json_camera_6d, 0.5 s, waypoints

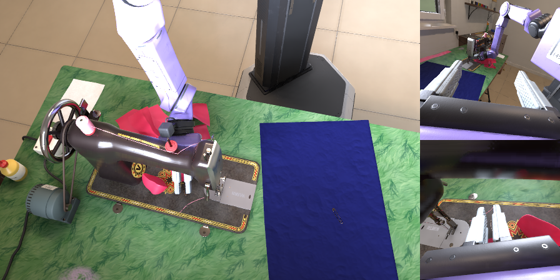R -61 110 843, 6 100 -2, -100 6 7, 14. L 549 -215 609, -98 17 9, -12 -91 40, 94. Camera 839, -9 -41 -91
{"right": {"position": [-0.061, 0.110, 0.843], "rotation": [-0.069, -0.014, -0.998, -0.996, 0.057, 0.068], "gripper": 0.014}, "left": {"position": [0.549, -0.215, 0.609], "rotation": [-0.152, -0.385, -0.910, -0.118, -0.908, 0.403], "gripper": 0.094}}

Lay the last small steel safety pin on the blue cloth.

{"right": {"position": [-0.059, 0.116, 0.854], "rotation": [-0.069, -0.014, -0.998, -0.996, 0.057, 0.068], "gripper": 0.014}, "left": {"position": [0.549, -0.215, 0.609], "rotation": [-0.152, -0.385, -0.911, -0.117, -0.908, 0.403], "gripper": 0.094}}
